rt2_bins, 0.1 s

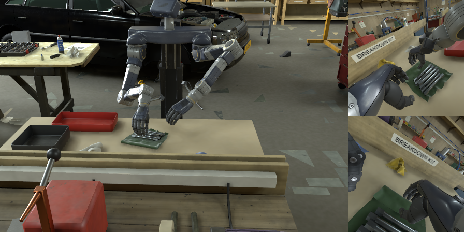R 612 -102 883, 23 9 -97, 95 -24 20, 30, tips 15 26 123, 21 71 125, 4 71 125, -13 72 121, -27 74 109. L 560 44 937, -12 -39 -91, -75 64 -17, 44, tips 15 -17 124, 21 -76 125, 4 -77 125, -13 -77 122, -27 -79 109. Base. Camera 2231 146 1744, -90 -5 -43, -5 100 -1

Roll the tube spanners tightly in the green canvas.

0 128 128 128 128 128 128 183 128 119 131 128 131 129 128 129 129 128 128 128 128 128 128 128 128 128 128 128 128 137 128 128 128 128 128 128 128 128 128 128 128 128 128 128 128 128 128 128
